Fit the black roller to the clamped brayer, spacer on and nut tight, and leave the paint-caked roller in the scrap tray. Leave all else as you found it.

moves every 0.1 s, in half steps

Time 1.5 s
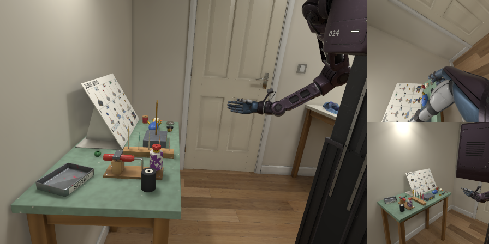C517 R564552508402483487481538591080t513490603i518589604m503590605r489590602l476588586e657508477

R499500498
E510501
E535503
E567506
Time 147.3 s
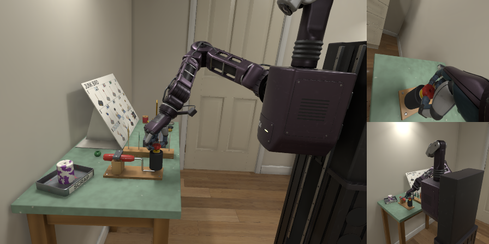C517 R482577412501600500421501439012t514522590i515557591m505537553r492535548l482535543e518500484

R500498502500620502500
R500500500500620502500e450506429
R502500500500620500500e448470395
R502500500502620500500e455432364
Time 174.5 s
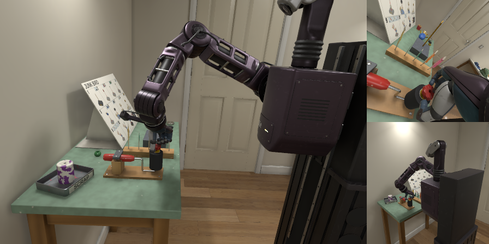C517 R483577412500600500525500597022t513515591i513564591m505537562r492534555l482533550e506490429

R502498500500462500500e500498516
R502498500500436500500e498500532
R500498500500414502500
R500500500500400502500e512470521
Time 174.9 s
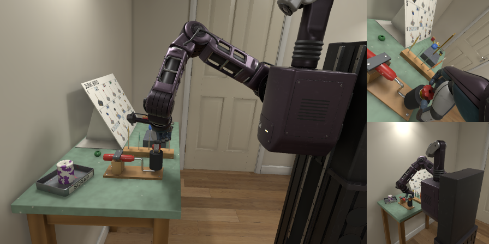C517 R482577412500600500489500599022t513515591i513564591m505537562r492534555l482533550e506489434

R502498498500398500500
R502498498500410500500e512478533
R502498498500426500500
R502500500500454500500
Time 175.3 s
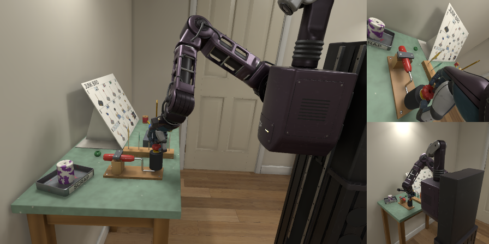C517 R482577412500600500434500576022t513515591i513564591m505537562r492534555l482533550e508484439

hold
hold
hold
Rt501505500i501495500
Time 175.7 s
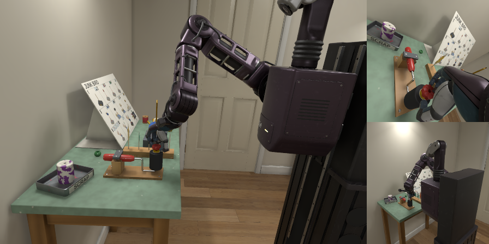C517 R483577412500600500428500570022t513515591i513564591m505537562r492534555l482533550e509484440

hold
Ri501495500
Rt500502500i500495500
Rt499497500i500495500
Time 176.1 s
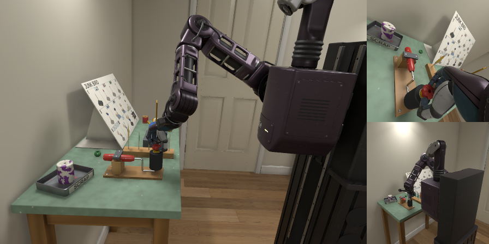C517 R483577412500600500428500570015t514519591i514557592m505537562r492534555l482533550e509484440

Rt500498500i500499500
Rt501511496i502490495m500500499r500500499l501500499
Rt502522491i504481488m500500497r500500498l501500498
Rt503524489i505479486r500500497
Rt502522490i504480487m500500497l500500498
Rt502524488i505478485m500500497r500500498l500500498
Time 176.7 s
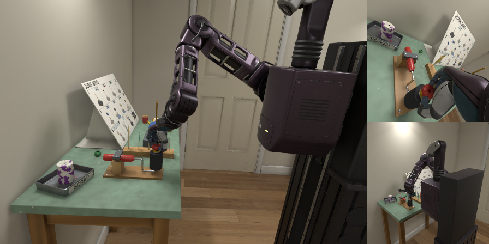C517 R483577412500600500429500570012t515522590i515555590m505537559r492534553l483533548e509484440

Rt503526486i506476483r500500498l500500498
R500498498500504502500m500500497r500500498l500500498
R500498498500508502500r500500498
R500498498500516500500m500500498r499500498l500501498
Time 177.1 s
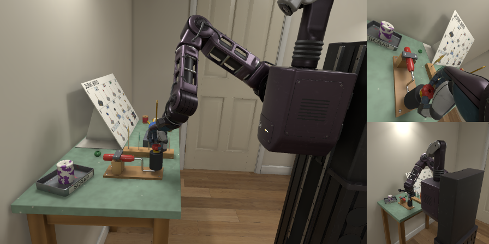C517 R483577412500600500430500572011t515522590i515555590m505537556r492533550l482533546e508484440

R500498498500524500500m500500498r499501498
R500498498500530500500
R500498498500532500500m500501498r500501499l500501498
R500498500500534500500
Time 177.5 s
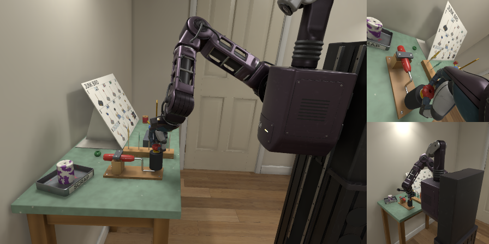C517 R482577412500600500443500582011t511523590i515556591m505537554r492534548l482535544e508485438

R502498500500536500500
R502498500500532500500t507525485r500501499
R502498500500522500500
R502498502500516500500
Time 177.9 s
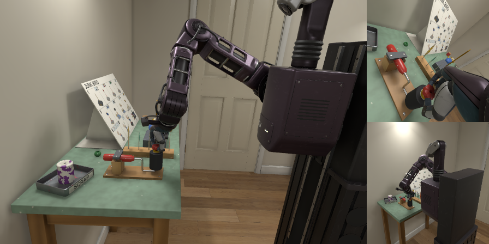C517 R482577412500600500460500591010t508524590i515556591m505538553r492535547l482535543e507487437

R504498502500514500500e501498490
R504498502502512500500
R504498502502512500500t512524485r500501499e502496486
R504498502500510500500
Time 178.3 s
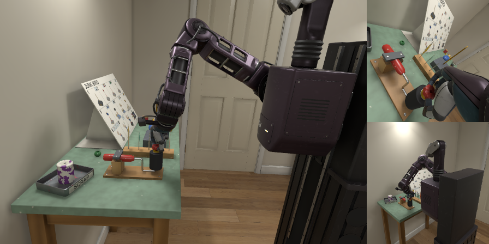C517 R482577412500600500466500594010t507524590i516556591m505538553r492536547l482535543e507487435

hold
R502498500500500500500
hold
hold
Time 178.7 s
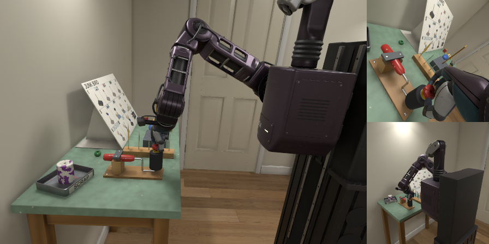C517 R482577412500600500467500594010t507524590i516556591m505538553r492536547l482535543e507487434

Rt514524484i505476483
hold
Rt512522488i503479487
Rt505509497i501491497
Rt499499500i500501500
Rt499497500i499503500
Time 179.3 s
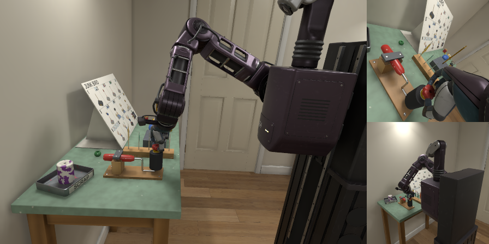C517 R482577412500600500467500594012t506523591i516557591m505538553r492536547l482535543e507487434

Rt499495500i499504500
Rt502486501i498514501m500499504r500499501l500499501
Rt504483502i497513501m500499506r500498505l500498505
Rt505490501i497509501m500499506r500499504l500499503
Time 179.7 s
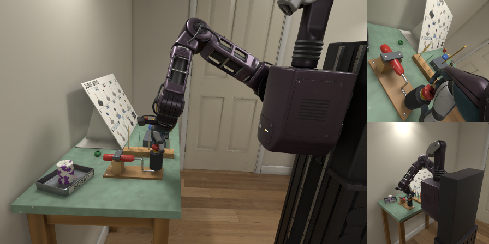C517 R482577412500600500468500595033t509508592i514570592m505537557r492534550l482533545e507487434

Rt504497500m500500505r500499506l500499502
Rt503501500i500499500m500500504l501499502
Ri500499500r500499504l501499503
Rt501501500r500500502
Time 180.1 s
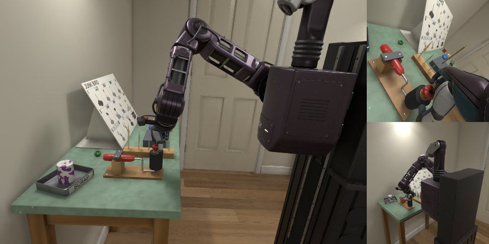C517 R482577412500600500468500595033t512508592i513570593m505537562r492534555l482532549e507487434

R502498498
R502490498l500500501
R502478500
R502458500e518466502
R502438500e532446496
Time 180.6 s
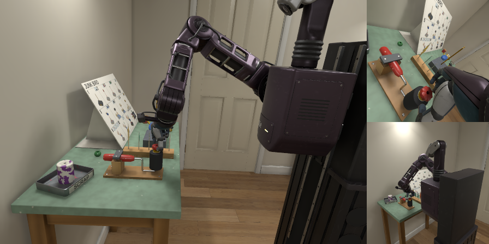C517 R482574412500600500468500595033t513508592i512570593m505537562r492534555l482532550e508484435

R502414498e547428493
R504402498e556424496
R502408498e551436502
R502430498e538454500
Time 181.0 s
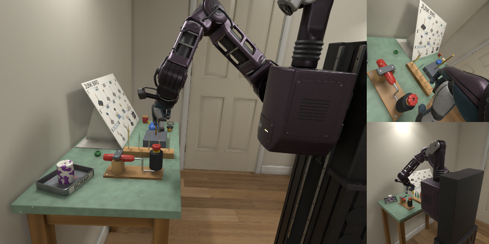C517 R482557412500600500468500595033t513508592i512570593m505537562r492534555l482532550e518471434

R500462498e522476498
R500484498
hold
hold
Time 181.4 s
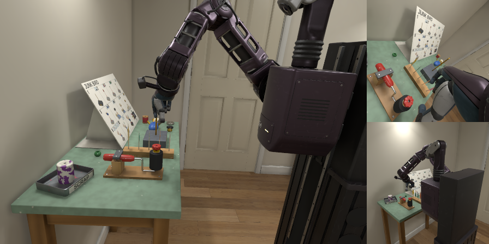C517 R482552412500600500468500595033t513508592i512570593m505537562r492534555l482532550e520468434

hold
hold
hold
hold
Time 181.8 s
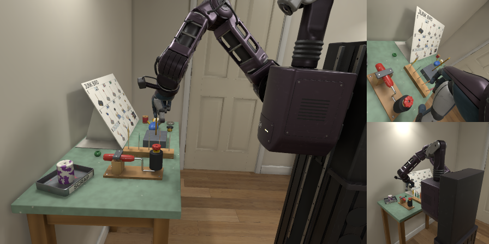C517 R482552412500600500468500595033t513508592i512570593m505537562r492534555l482532550e520468434

hold
hold
hold
hold
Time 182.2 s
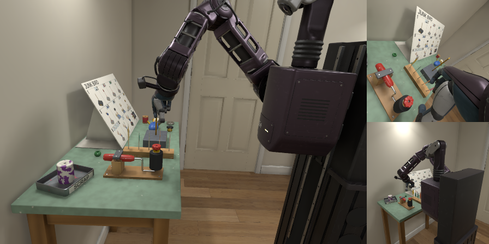C517 R482552412500600500468500595033t513508592i512570593m505537562r492534555l482532550e520468434

done
